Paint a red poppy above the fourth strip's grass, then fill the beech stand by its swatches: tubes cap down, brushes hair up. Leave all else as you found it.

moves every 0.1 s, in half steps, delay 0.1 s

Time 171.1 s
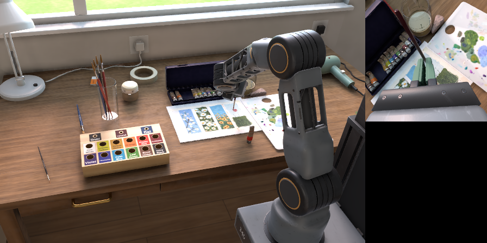C538 R553679527532568566590500456004e566594432

hold
R502498496
R504494495
R504498495
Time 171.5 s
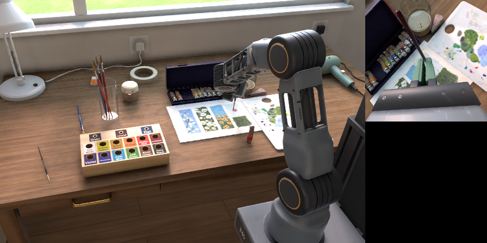C538 R554678526532568566590500457004e566593432

R502504496
R500506500
R500502500
R506498498
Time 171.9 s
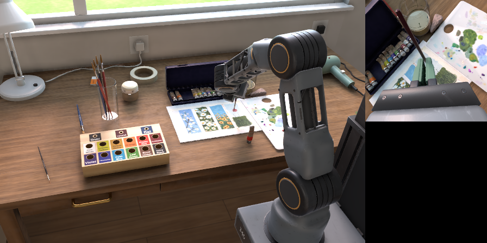C538 R554679526532568566590500456004e566593432

R511494495
R509498496
R506506498
hold
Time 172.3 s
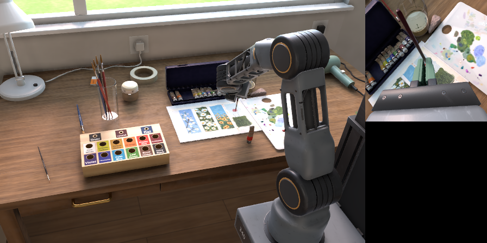C538 R556679525532568566590500456004e567593431

R502502499
R504496500
R507494500
R506498501
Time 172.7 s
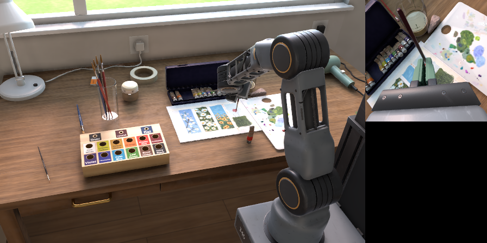C538 R557678525532568566590500456004e567593430

R504506502
hold
hold
R504496502
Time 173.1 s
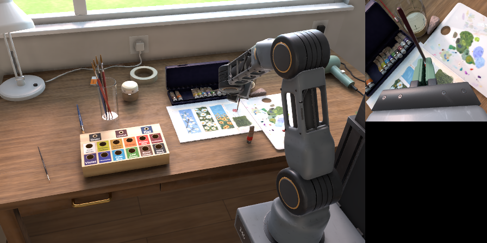C538 R557679526532568566590500456004e567593431

R507492507
R507498510
R504506507
R502506503
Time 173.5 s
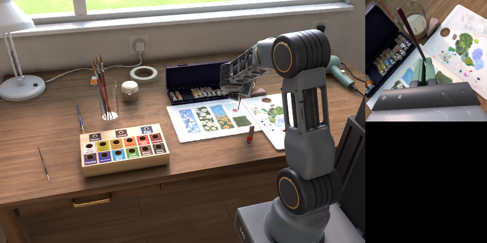C538 R559679527532568566590500456004e568593432

R501502502
R500496504
R502492506
R502498506
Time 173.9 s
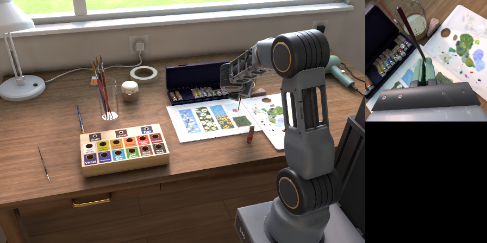C538 R559678528532568566590500456004e568593432

R500506504
hold
hold
R496496505
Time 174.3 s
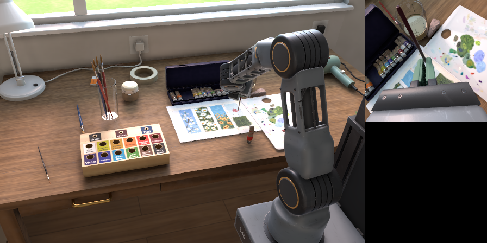C538 R559679529532568566590500456004e567594433

R494492509
R494498509
R495506508
R498508504
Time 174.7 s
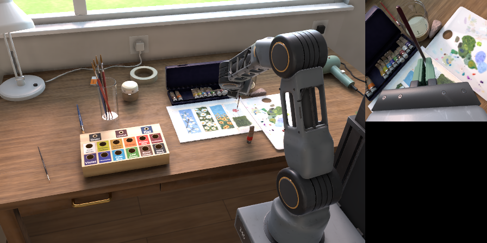C538 R558679530532568566590500456004e567594434

R498502501
R497496499
R495492503
R495498503
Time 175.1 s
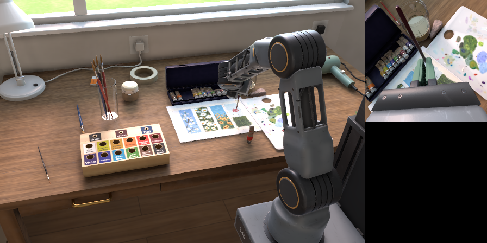C538 R557678531532568566590500456004e567594434

R497506502
R498506501
hold
R499494498
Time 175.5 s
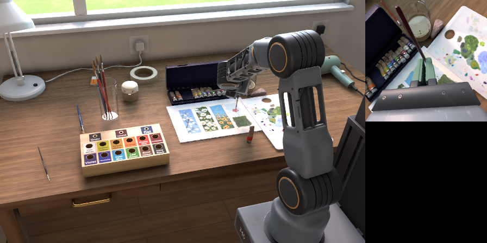C538 R557679531532568566590500456004e566595435

R500488500498500501500
R500486500491500504500
R503490501483500506500
R503492501478500510500
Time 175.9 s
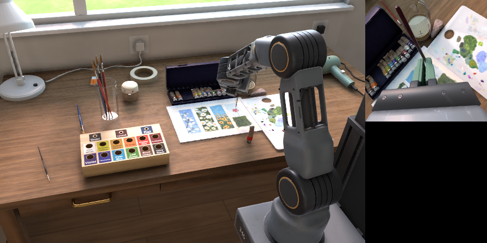C538 R557677531530573561590499456004e567594434

R503492501477500512500
R502492499477500512500
R502494499479500509500
R500496500487500506500
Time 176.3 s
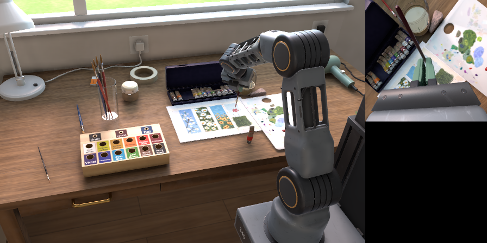C538 R557675531524584549590500457004e569594435

hold
hold
R502500499
R502500499502500499500
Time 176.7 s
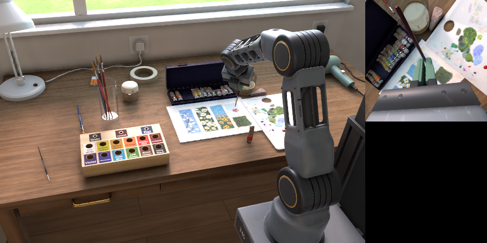C538 R557675531523585547590500457004e569595435

R501502497508500495500
R501504494520500490500
R501510487532500484500
R500514486540500481500
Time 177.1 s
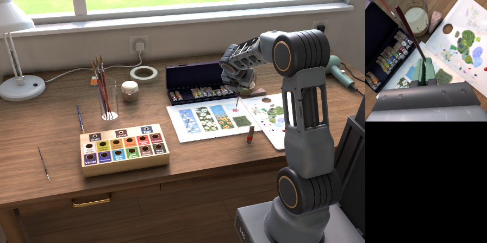C538 R558676530529577558590499456004e568594433

R498514489532498487500
R497512495517498494500
R499510498
R500508500
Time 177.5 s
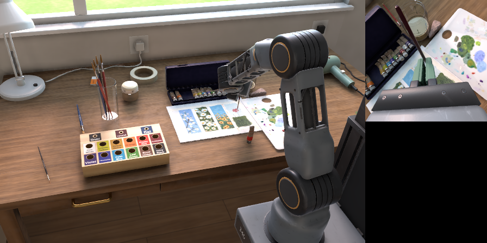C538 R557679528533565569590500457004e567594432

R500506500
hold
R500504500
hold
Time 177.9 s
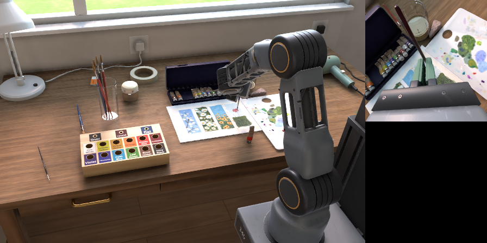C538 R557679528533565569590500457004e566594433

hold
R501500497
R501494494
R500498493
R501504494
R501508497
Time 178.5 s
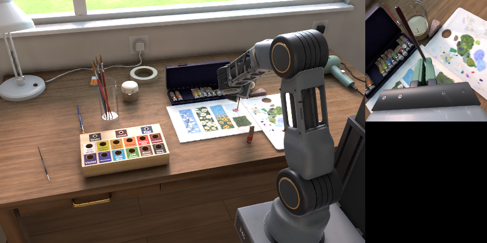C538 R557679527533565569590500457004e567593432

hold
R500494500
R500480504
R507452522495500503500
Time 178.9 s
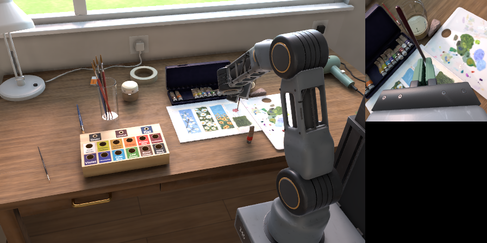C538 R557677527533565569590500457004e567593431

R514428543491502504500
R521420565487502506500
R523424580484500508500
R527436590482498509500
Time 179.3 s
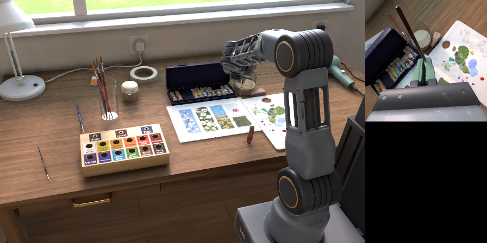C538 R561662539530572562590500456004e570594434

R530446597479498509500
R531466599479500509500
R528484599480500510500
R524504585484500508500
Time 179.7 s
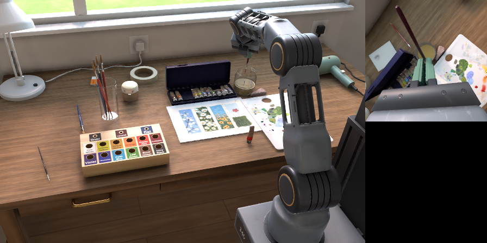C538 R568654560525583550590499456004e571605452

R520516568487498506500
R513516542493498504500
R506508520
hold
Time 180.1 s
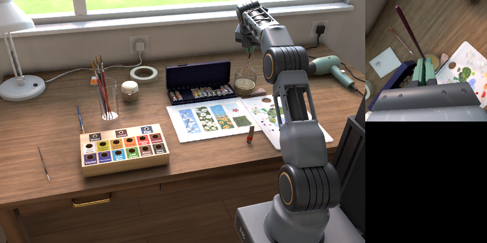C538 R571657569521587544590500457004e571618463

hold
R499500498
R499508498
R498522497503500498500
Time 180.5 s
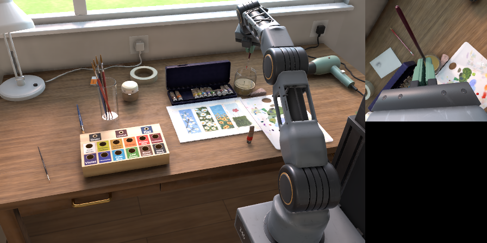C538 R571658569521587545590500457004e571618463

R498544494505500497500
R496558491508500497500
R496558491508500497500
R494548494508500497500
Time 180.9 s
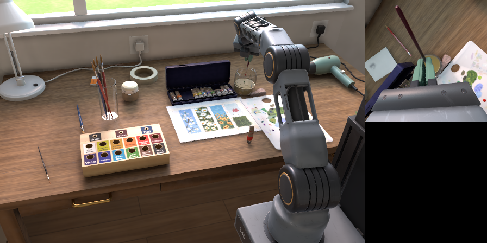C538 R570668568523584549590500457004e571615460

R483540504
R475534509
R492520503
R521506489
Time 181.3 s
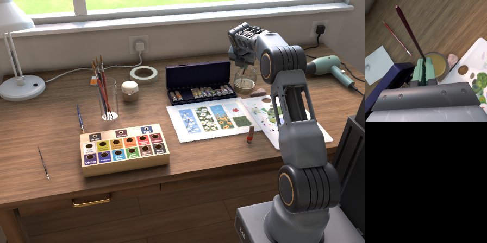C538 R567675569524583550590500457004e569616462

R539498482
R532498484
R507500496
R480500510
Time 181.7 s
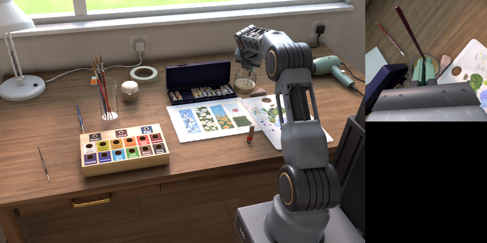C538 R573675566524583550590500457004e572613459

R461500518
R466500517
R493500504
R521500489
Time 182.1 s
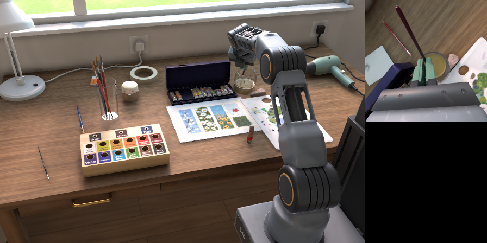C538 R567675569524583550590500457004e569617462

R537498481
R534500483
R508502497
R479500511
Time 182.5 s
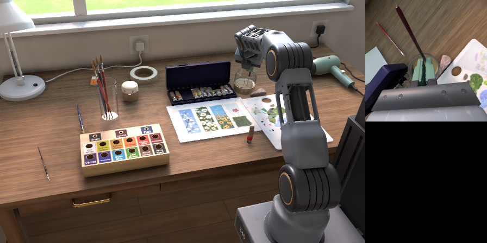C538 R573675566524583550590500457004e572613459

R461500518
R467500515
R492498503
R520500490
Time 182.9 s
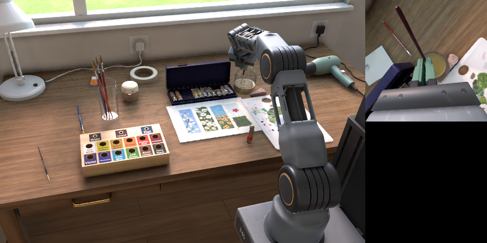C538 R567675569524583550590500457004e569616462

R539498482
R534500483
R508500497
R479500511
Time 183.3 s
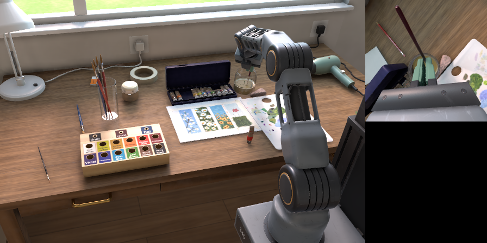C538 R573675566524583550590500457004e572613459

R461500518
R467500515
R493500504
R521500491
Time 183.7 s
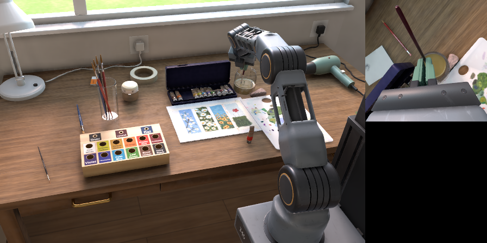C538 R567675569524583550590500457004e569617462

R539498482
R533500481
R508500495
R479500511
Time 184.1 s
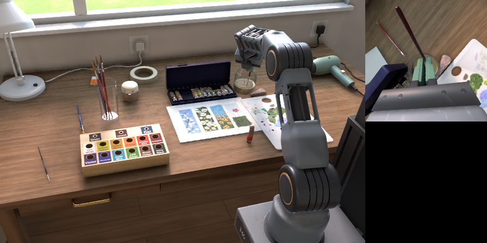C538 R573675566524583550590500457004e572613459

R461500518
R465500516
R492498503
R522502490
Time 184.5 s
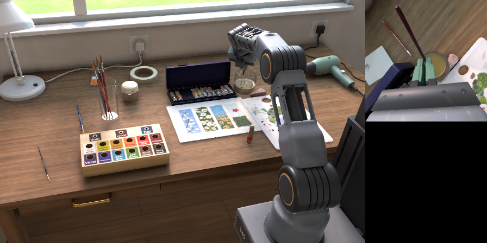C538 R567675569524583550590500457004e569616462

R539500482
R532498484
R507486496
R482472509
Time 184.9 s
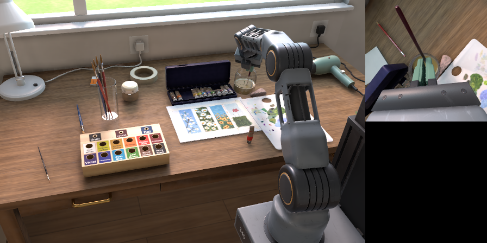C538 R573674566524583550590500457004e572613459

R479466511
R492462505497500499500
R499446503497500502500
R500434504497500502500
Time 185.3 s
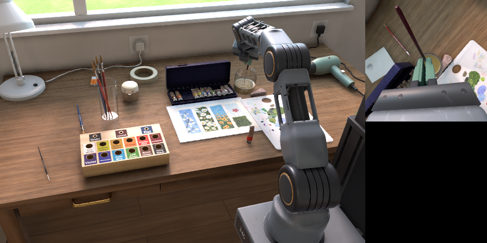C538 R570665568524584549590500457004e571614460

R502440503
R501462502497500499500
R500482500
hold
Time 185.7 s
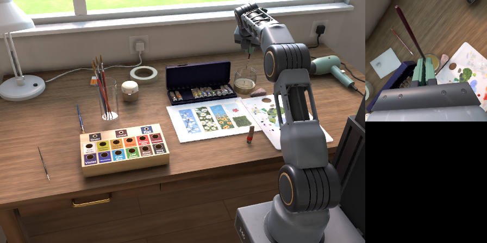C538 R570656568523585548590499457004e571614460

hold
hold
R505500490492508505500
R513500475480516510500
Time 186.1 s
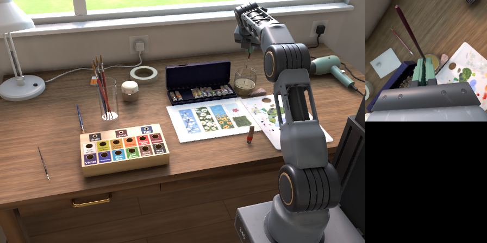C538 R570656567523586545589500455004e571615461

R523502459467526519500
R528508444458534527500
R530526436453540535500
R529542431454542539500
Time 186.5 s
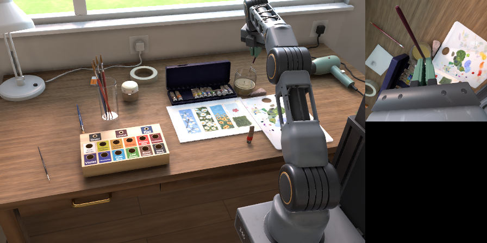C538 R576659556513598516577500436004e575619464

R529556431456542543500
R528560432460542545500
R526566438464540547500
R524572442469540548500
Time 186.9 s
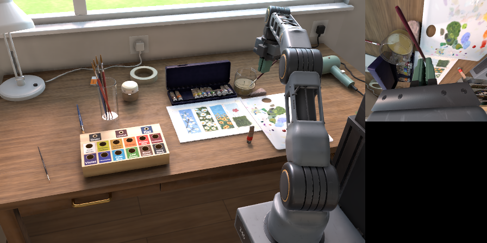C538 R582671543482598488555500416004e585619464

R524582444474538548500
R521590448477536546508
R517584460483528537500
R511568474490518525500
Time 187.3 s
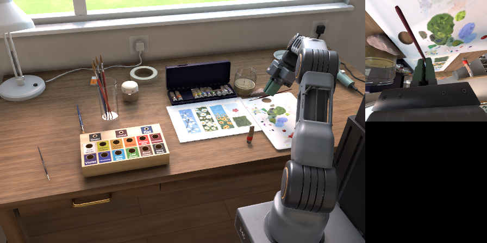C538 R586689533448583482532499405004e594620464

R506546487496510512500
R503530493498504504516
R499512498500500500500
hold
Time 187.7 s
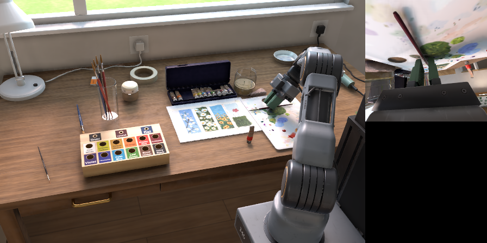C538 R587696531442580482528499404020e596622464

hold
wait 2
R499484498502498499500
R496466493501492497512
R486454471503472491500
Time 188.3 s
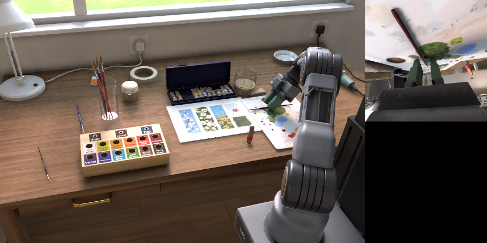C538 R587694530443580482530500404020e596620463

R477456450506452484500
R471460437511440481500
R472466435514434481500
R471472433517432482500
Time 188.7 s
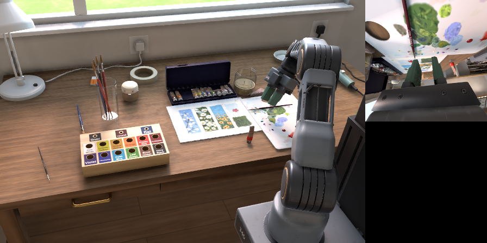C538 R582685520461587471560500420032e588609456

R469478434518432484500
R470482436519432485500
R470482439520434490500
R468484440522434493500
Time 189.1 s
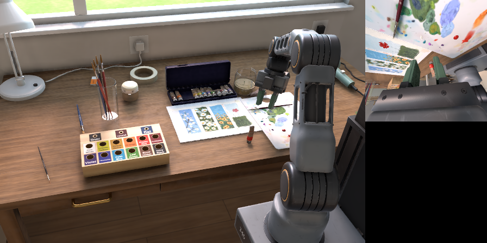C538 R575681507487595471591500458032e580598442

R466486441523434495500
R466490441524434496500
R466496441524434501500
R466502443522436505500
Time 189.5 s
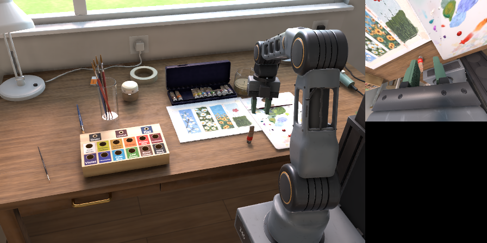C538 R568678494501599485600500506032e577589425

R466504448520442506500
R475504461515456505500
R485504474509472503500
R492502488504486502500
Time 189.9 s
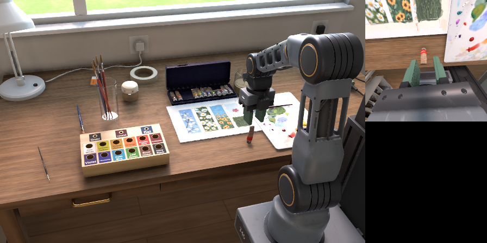C538 R562679484501600499591499542032e577587413

hold
hold
hold
R503512498
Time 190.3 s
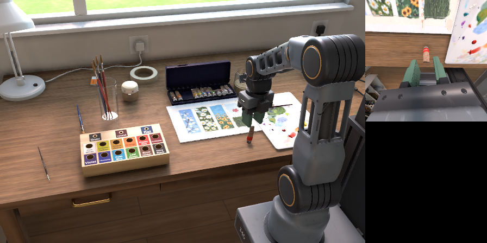C538 R562679484500600501589499546032e578586412

R505524497
R503536498
R501542497
R501542497
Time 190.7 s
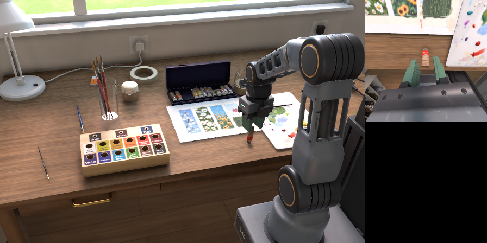C538 R562686483500600500589499545032e577587416

R500536500500500500468
R500520500
R500508500
hold
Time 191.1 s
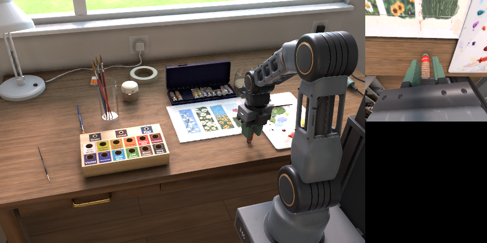C538 R562691483500600500589499545020e576588419

hold
hold
R500498500
R500486500
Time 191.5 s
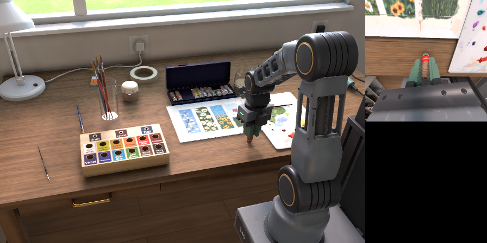C538 R562691483500600500589499545016e576588419

R497474499
R479462497500502500500
R456460495500504500500
R424466492500506500500
